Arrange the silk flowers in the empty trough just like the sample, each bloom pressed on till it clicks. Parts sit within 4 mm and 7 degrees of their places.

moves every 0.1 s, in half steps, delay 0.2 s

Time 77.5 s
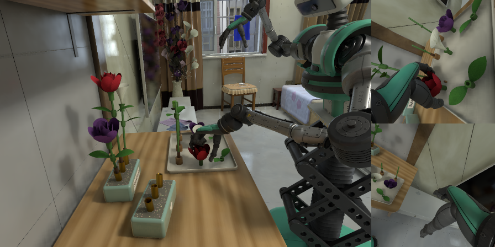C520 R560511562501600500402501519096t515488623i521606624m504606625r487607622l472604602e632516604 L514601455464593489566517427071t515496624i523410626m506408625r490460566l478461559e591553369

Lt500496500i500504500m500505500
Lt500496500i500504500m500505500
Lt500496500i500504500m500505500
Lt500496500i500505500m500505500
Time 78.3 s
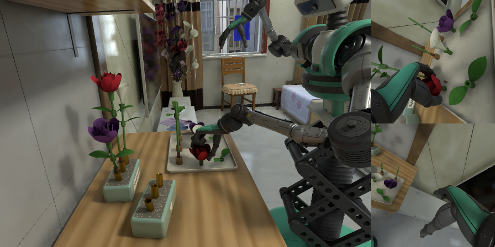C520 R560511562501600500402501519096t515488623i521606624m504606625r487607622l472604602e632516604 L514601455464593489566517427054t515488624i523421626m506419625r490460566l478461559e591553369

Li500505500
Li500505500
Li500505500
Li500505500
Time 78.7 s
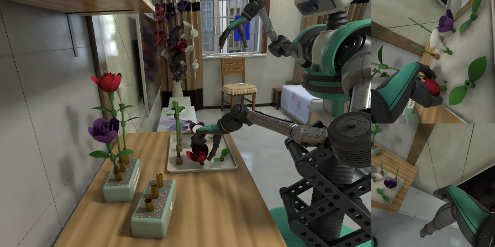C520 R560511562501600500402501519096t515488623i521606624m504606625r487607622l472604602e632516604 L514601455464593489566517427053t515490624i523427626m506417625r490460566l478461559e591553369

Li500505500
Li500505500
Li500506500
Li500506500
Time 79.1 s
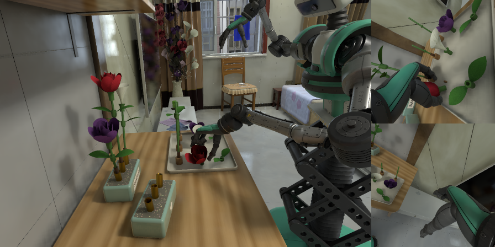C520 R560511562501600500402501519096t515488623i521606624m504606625r487607622l472604602e632516604 L514601455464593489566517427050t515490624i523433626m506417625r490460566l478461559e591553369

Li500506500
Li500506500
Li500506500
Li500506500
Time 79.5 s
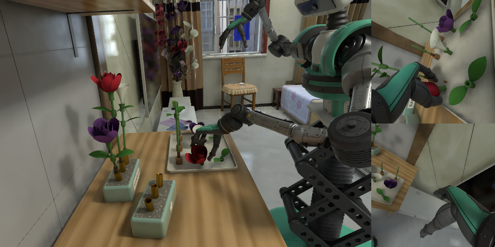C520 R560511562501600500402501519096t515488623i521606624m504606625r487607622l472604602e632516604 L514601455464593489566517427046t515490624i523441626m506417625r490460566l478461559e591553369

Li500506500
Lt500495500i500502499m500502500
Lt500490499i499503498m500504499r500500499l501500499
Lt501486499i499504498m500507499r500500497l501500497
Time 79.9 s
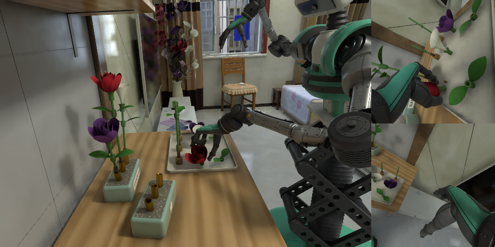C520 R560511562501600500402501519096t515488623i521606624m504606625r487607622l472604602e632516604 L514601455464593489566517427043t515490624i524447626m506417625r490460566l478461559e591553369

Lt501487498i499505498m500507499
Lt501490499i499505499m500506500r500500497l501500497
Lt499499501i501499502m500502501r500500503l500500503
Lt499499501m500503501
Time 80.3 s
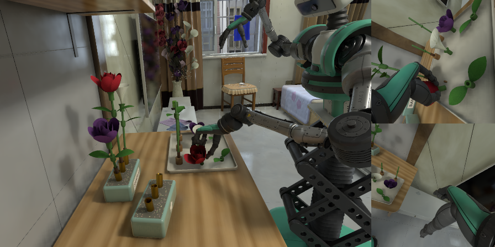C520 R560511562501600500402501519096t515488623i521606624m504606625r487607622l472604602e632516604 L514601455464593489566517427020t516474623i522453623m506426624r490460563l479461556e591553369

Lt499498501m500504500
Lt500496500m499500500
Lt500498500i500503499m500501500
Lt500495499i499504498m500503499r500500499l500500499
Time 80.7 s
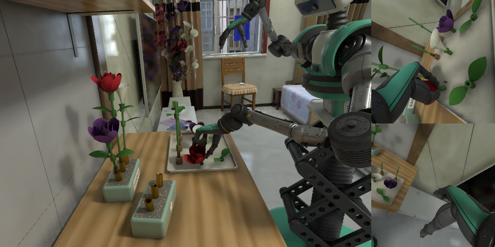C520 R560511562501600500402501519096t515488623i521606624m504606625r487607622l472604602e632516604 L514601455464593489566517427020t516474624i524450626m506427625r490460566l479461560e591553369

Lt500491498i499506498m500506499r500500497l500500497
Lt500490497i499504498m500506498l501500497
Lt499493499i500502500r500500497
Lt499495499m500506499r500500497l501499498
Lt500499500i500496501m500502500l500500498
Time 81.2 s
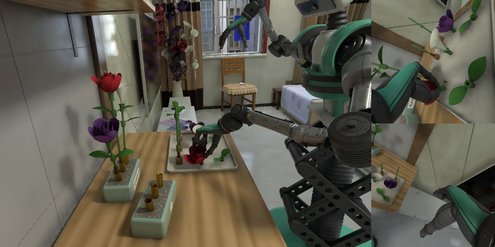C520 R560511562501600500402501519096t515488623i521606624m504606625r487607622l472604602e632516604 L514601455464593489566517427014t516471624i523456624m506427625r490460564l479461557e591553369

Lr500500497l500500498
Lt500502501i501495502m500500501r500500505l500501504
Lt499499501m500503501
Lt499498501
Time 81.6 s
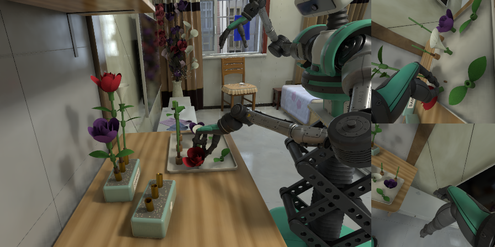C520 R560511562501600500402501519096t515488623i521606624m504606625r487607622l472604602e632516604 L514601455464593489566517427009t516467623i523453624m506432624r490460561l479460555e591553369

Lt500496501m500505500
Lt500496500m500505500
Lt500495500m500505500
Lt500495500m500505500
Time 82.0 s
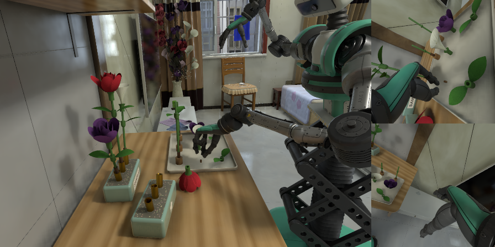C520 R560511562501600500402501519096t515488623i521606624m504606625r487607622l472604602e632516604 L514601455464593489566517427007t515465625i524450626m506436625r490460566l479461559e591553369

Lt500495500m500505500
Lt500495500m500505500
Lt500498500i500499500m500505500
L500486500t500507500i501491501m500497500
